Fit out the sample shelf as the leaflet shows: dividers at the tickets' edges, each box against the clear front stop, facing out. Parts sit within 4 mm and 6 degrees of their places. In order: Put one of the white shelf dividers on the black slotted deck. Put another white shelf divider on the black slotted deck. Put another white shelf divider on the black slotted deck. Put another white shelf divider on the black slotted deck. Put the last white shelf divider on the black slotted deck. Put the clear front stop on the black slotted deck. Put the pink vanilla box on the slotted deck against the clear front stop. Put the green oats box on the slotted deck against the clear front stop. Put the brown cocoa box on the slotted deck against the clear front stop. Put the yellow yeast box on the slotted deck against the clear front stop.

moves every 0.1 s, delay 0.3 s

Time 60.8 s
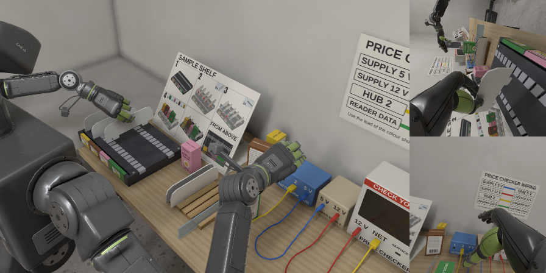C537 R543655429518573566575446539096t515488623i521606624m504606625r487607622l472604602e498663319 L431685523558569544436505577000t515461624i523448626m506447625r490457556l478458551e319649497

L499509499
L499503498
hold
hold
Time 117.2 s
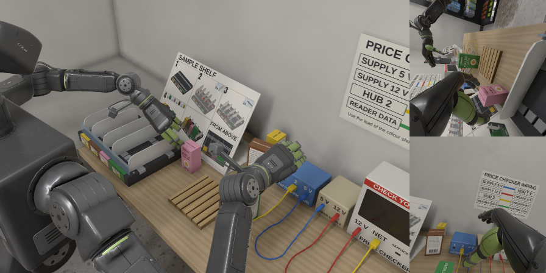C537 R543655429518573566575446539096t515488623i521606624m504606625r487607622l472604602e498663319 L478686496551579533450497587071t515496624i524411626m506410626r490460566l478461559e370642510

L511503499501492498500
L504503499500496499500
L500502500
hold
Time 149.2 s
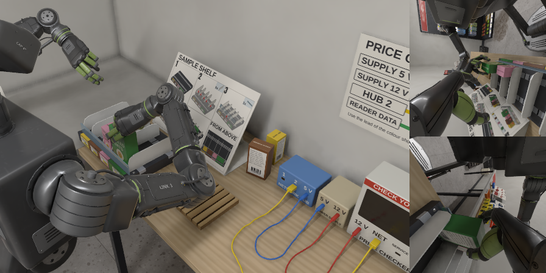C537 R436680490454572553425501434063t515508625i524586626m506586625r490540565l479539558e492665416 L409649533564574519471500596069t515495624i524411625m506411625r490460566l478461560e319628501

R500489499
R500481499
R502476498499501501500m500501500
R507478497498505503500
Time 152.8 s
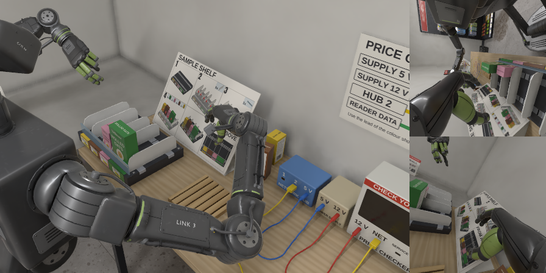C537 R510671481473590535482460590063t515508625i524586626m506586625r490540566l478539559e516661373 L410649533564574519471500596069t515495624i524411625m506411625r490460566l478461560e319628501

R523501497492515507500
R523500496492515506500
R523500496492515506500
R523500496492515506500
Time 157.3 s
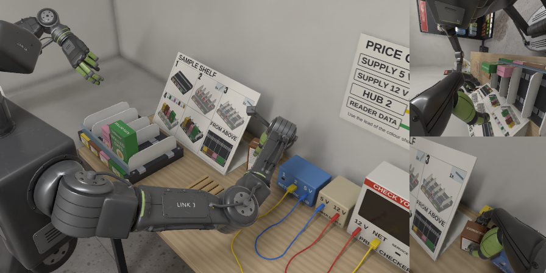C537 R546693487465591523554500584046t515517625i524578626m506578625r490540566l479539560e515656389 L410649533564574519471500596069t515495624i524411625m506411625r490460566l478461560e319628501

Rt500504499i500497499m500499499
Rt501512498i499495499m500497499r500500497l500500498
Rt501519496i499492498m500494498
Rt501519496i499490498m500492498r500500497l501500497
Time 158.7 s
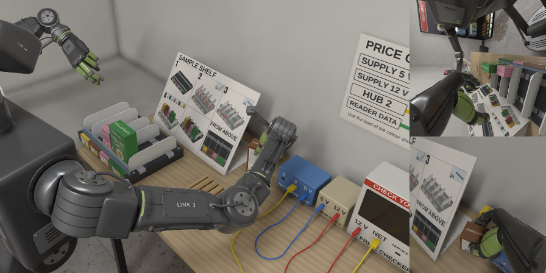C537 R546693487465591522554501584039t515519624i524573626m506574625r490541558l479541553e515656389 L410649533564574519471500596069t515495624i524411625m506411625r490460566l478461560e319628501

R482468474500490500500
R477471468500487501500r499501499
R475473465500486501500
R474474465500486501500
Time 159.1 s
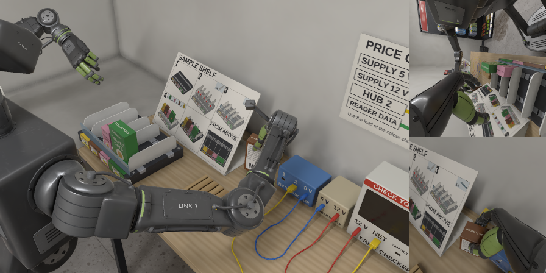C537 R542682482464591520549500587039t515519624i524573626m506574625r490542556l478542551e519653381 L410649533564574519471500596069t515495624i524411625m506411625r490460566l478461560e319628501

R472477466499485501500
R471480468499484501500
R469484470500483501500e502494481
R468488471500482500500
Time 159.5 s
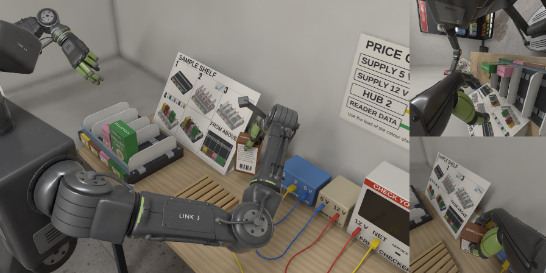C537 R531671467460591513530500595039t515519624i524573626m506574625r490542556l478542551e521651369 L410649533564574519471500596069t515495624i524411625m506411625r490460566l478461560e319628501

R467490472499482500500
R468490473500482501500
R467490473500482501500
R467491474500483501500
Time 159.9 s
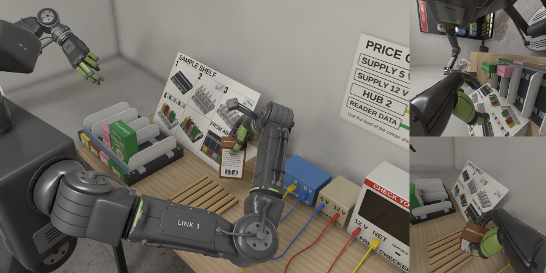C537 R517665455458591502505500600039t515519624i524573626m506574625r490542556l478542551e521649361 L410649533564574519471500596069t515495624i524411625m506411625r490460566l478461560e319628501

R468491475500483501500
R471491476500484500500
R479493482500488500500
R487495489499493501500
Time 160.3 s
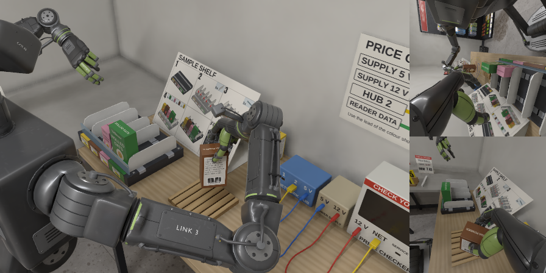C537 R503661443459591491479500598039t515519624i524573626m506574625r490542556l478542551e521648356 L410649533564574519471500596069t515495624i524411625m506411625r490460566l478461560e319628501

R494497494499496501500
hold
hold
hold
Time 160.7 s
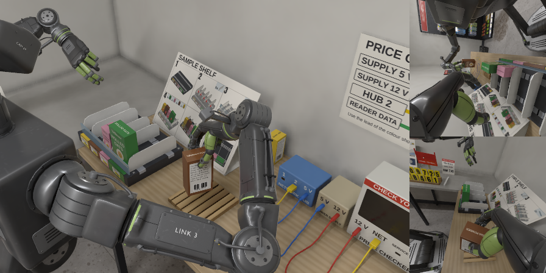C537 R495659436461591484464501593039t515519624i524573626m506574625r490542556l478542551e521648355 L410649533564574519471500596069t515495624i524411625m506411625r490460566l478461560e319628501

B500500501
B504504508
B511510522
B518517538
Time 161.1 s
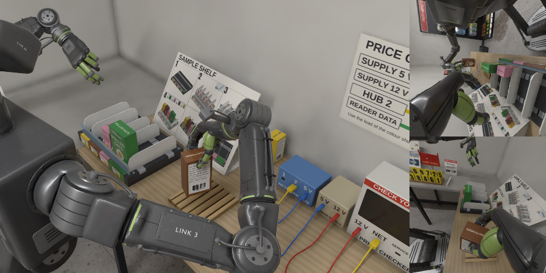C537 R495659436461590483463501593039t515519624i524573626m506574625r490542556l478542551e521648356 L410649533564574519471500596069t515495624i524411625m506411625r490460566l478461560e319628501

B524523551
B529527561
B532530567
B533532569
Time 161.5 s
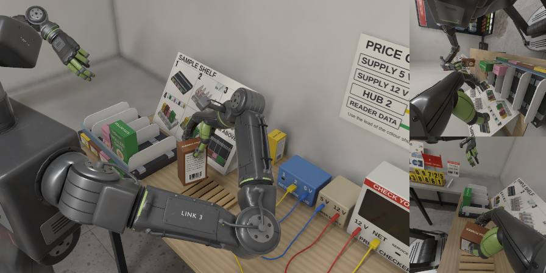C537 R489659455462590480454501589039t515519624i524573626m506574625r490542556l478542551e523648379 L394648542562574526461500592069t515495624i524411625m506411625r490460566l478461560e307628503

B532531568
B529528563
B525524554
B520519542
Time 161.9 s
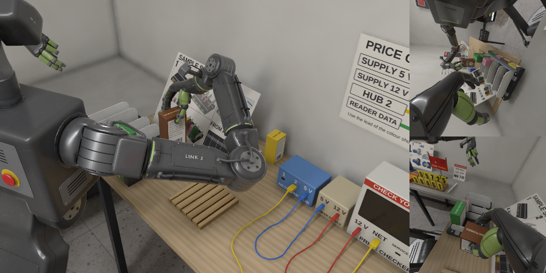C537 R470659494467590472436501577039t515519624i524573626m506574625r490542556l478542551e520648425 L359649559555574538443500582069t515495624i524411625m506411625r490460566l478461560e283628501

R502499497 B513512528
B506505512
hold
hold
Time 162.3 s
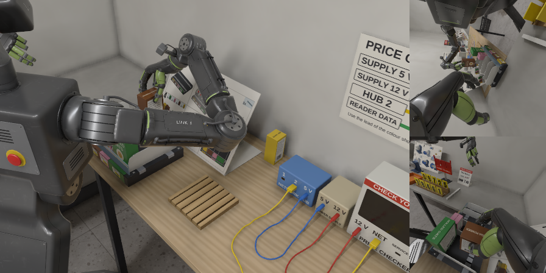C537 R453659515472590468427501568039t515519624i524573626m506574625r490542556l478542551e513648453 L335649565550574545432501574069t515495624i524411625m506411625r490460566l478461560e268627497

hold
hold
hold
hold
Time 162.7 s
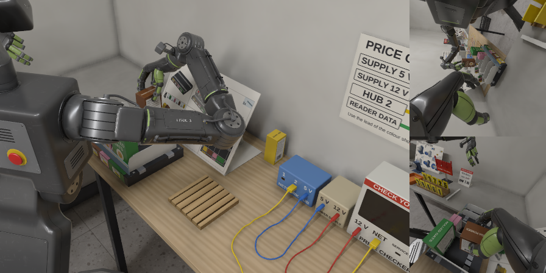C537 R454659515472590468427501568039t515519624i524573626m506574625r490542556l478542551e513648454 L336648564549574546432500573069t515495624i524411625m506411625r490460566l478461560e267627497

hold
hold
hold
R498499500500498500500
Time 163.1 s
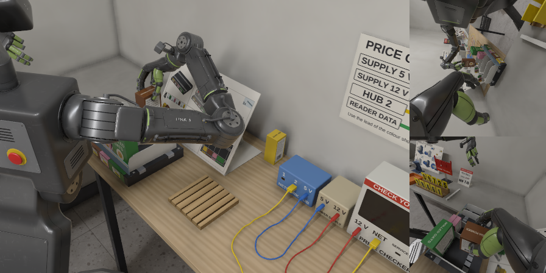C537 R454659516472590468426501568039t515519624i524573626m506574625r490542556l478542551e513648454 L335649565549574545432500573069t515495624i524411625m506411625r490460566l478461560e268628497

R495499503500494500500
R491499505500489500500
R487500507501486500500
R484500508501484500500
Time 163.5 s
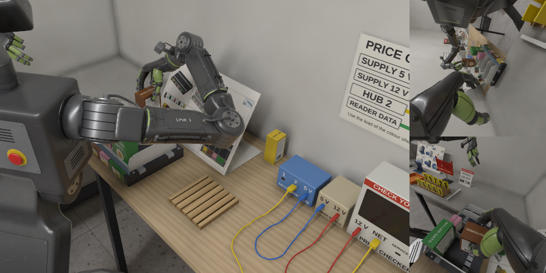C537 R453659516473590467424501565039t515519624i524573626m506574625r490542556l478542551e512649457 L335649565549574546432500573069t515495624i524411625m506411625r490460566l478461560e268628497

R484500508500482500500
R484500508500482499500
R484500508501482499500
R484499508501482500500
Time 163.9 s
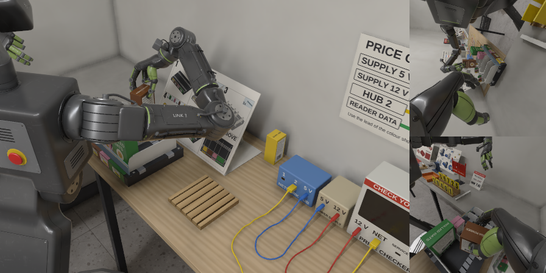C537 R447660520481590461410500544039t515519624i524573626m506574625r490542556l478542551e505650470 L335649565549574546432500573069t515495624i524411625m506411625r490460566l478461560e268628497

R484499508501482500500e480492527
R484500508501482500500e482486525
R485500508500483500500e482484523
R485500508500483500500e480484523
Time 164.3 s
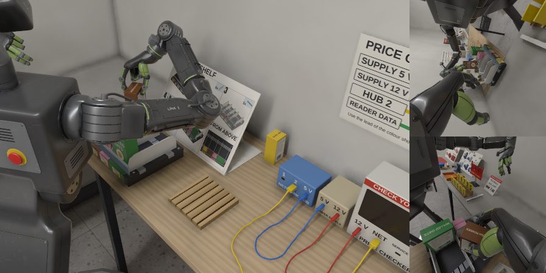C537 R440660524493591459402501518039t515519624i524573626m506574625r490542556l478542551e496649482 L335649565549574546432500573069t515495624i524411625m506411625r490460566l478461560e267628497

R485500507501482500500e479483522
R484500507501482500500e477483521
R485499507501483500500e475483521
R484500506501483500500e474484519
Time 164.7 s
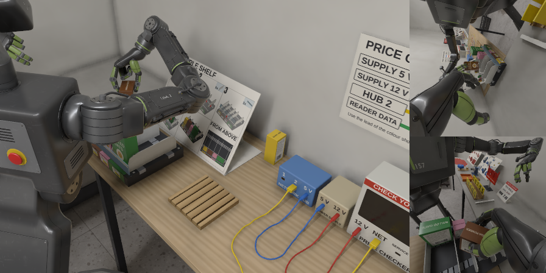C537 R433661528504591458400500490039t515519624i524573626m506574625r490542556l478542551e487642492 L335649565549574546432500573069t515495624i524411625m506411625r490460566l478461560e267628497

R483500503500482500500e474484516
R479501495500482500500e476483515
R477502488501483500500e482484510
R474502482501483500500e482486509
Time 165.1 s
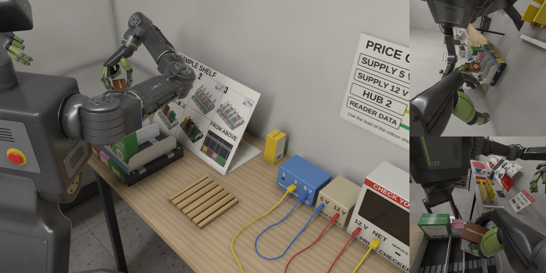C537 R426661532515591461407500464039t515519624i524573626m506574625r490542556l478542551e476635500 L335649565549574546432500573069t515495624i524411625m506411625r490460566l478461560e267628497

R473502478500483500500e482484508
R476502478500487500500e486487506
R481501482500491500500e488495504
R487502487e490501504
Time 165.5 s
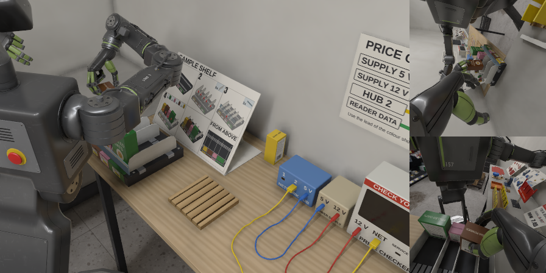C537 R415663525525591467420500440039t515519624i524573626m506574625r490542556l478542551e469628504 L335649565549574546432500573069t515495624i524411625m506411625r490460566l478461560e267627497

R493500492
R498500496500500501500
hold
hold
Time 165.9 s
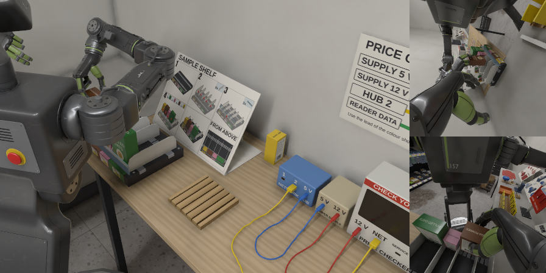C537 R408664520528591469425501434039t515519624i524573626m506574625r490542556l478542551e466626505 L335649565549574546432500573069t515495624i524411625m506411625r490460566l478461560e267627497

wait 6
R502499498
hold
Ri498489497m501491496r500501500
hold
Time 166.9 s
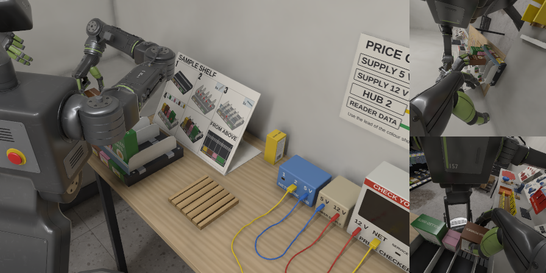C537 R408664520527591469425500434039t515519624i524573626m506574625r490542556l478542551e466627505 L335649565549574546432500573069t515495624i524411625m506411625r490460566l478461560e267627497

hold
hold
hold
hold
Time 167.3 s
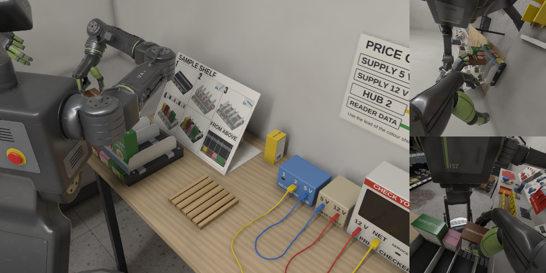C537 R408664520527591469425500434039t515519624i523573625m507573624r490543556l478542551e466627505 L335649565549574546432500573069t515495624i524411625m506411625r490460566l478461560e267627497

R501500498500500499500
R502502498
R502504498500500499500
R502506498501500499500
R502508498501500499500
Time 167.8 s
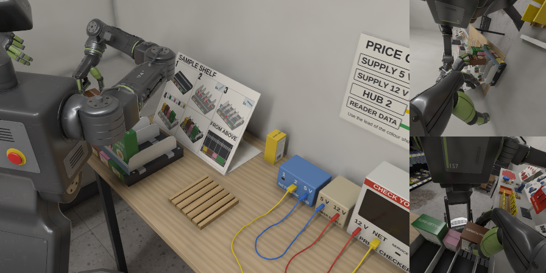C537 R408665520528591469425501434039t515519624i523573625m507573624r490543556l478542551e466627505 L335649565549574546432500573069t515495624i524411625m506411625r490460566l478461560e267627497

R502508498
R501505498
R501503498
hold
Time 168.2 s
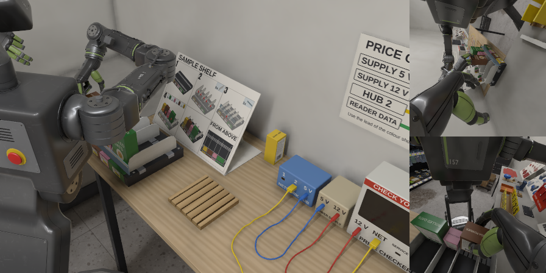C537 R409668519529591470425502434039t515519624i523573625m507573624r490543556l478542551e467629505 L335649565549574546432500573069t515495624i524411625m506411625r490460566l478461560e267627497

hold
R500499499
hold
hold
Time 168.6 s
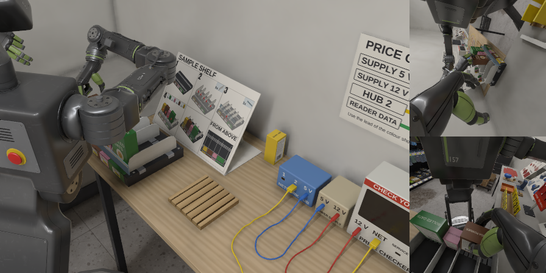C537 R409669519529591470425502434039t515519624i523573625m507573624r490543556l478542551e467629505 L335649565549574546432500573069t515495624i524411625m506411625r490460566l478461560e267627497

Rt503519496i499490498m499491498
hold
hold
hold
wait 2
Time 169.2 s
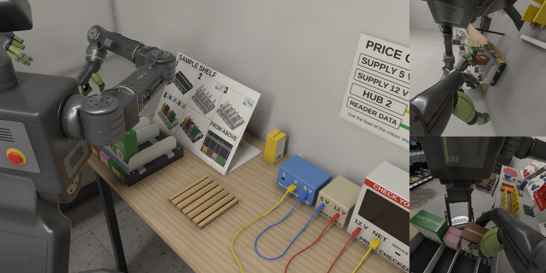C537 R409669519529591470425502434039t516519624i523573625m506573625r490543556l478542551e467630505 L335649565549574546432500573069t515495624i524411625m506411625r490460566l478461560e267627497

R501503499
R501508499
R501515498500499500500
R501519498t501519496m500492498
R501519499500499501500e499508499
R501516499
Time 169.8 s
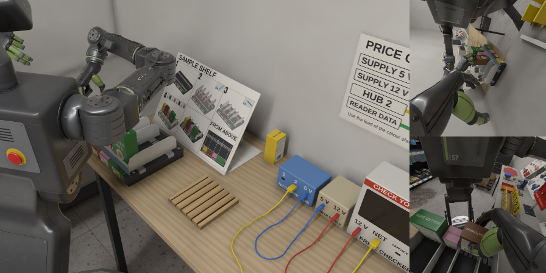C537 R409672519529591470425502434039t516519624i523573625m506573625r490543556l478542551e466632505 L335649565549574546432500573069t515495624i524411625m506411625r490460566l478461560e267627497

R501511499
R501507498
R501504498
R501503499
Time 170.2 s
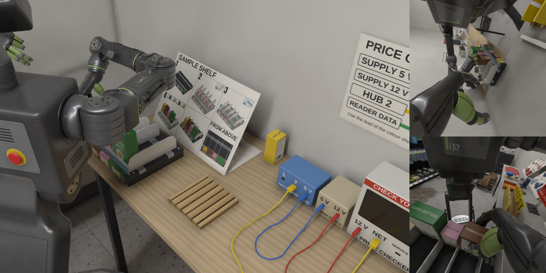C537 R409681519529591470426501433039t516519624i523573625m507573625r490543556l478542551e466635505 L335649565549574546432500573069t515495624i524411625m506411625r490460566l478461560e267628497

hold
Rt500519496i500490498
hold
hold
